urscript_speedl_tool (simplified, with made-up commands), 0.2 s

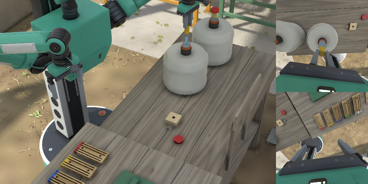R -305 1015 1197, 0 100 0, -69 0 -72, 110. L 188 1096 1725, 0 100 0, -69 0 -72, 23. Camera 1455, -3 66 75, 100 4 0

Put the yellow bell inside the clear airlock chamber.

right: speedl(in_tool([0.000, 0.000, 0.000, 0.00, 0.00, 0.00]), a=5)
right: rq_move(0)
left: speedl(in_tool([0.001, 0.002, 0.054, 0.00, 0.00, 0.00]), a=5)
left: rq_move(213)
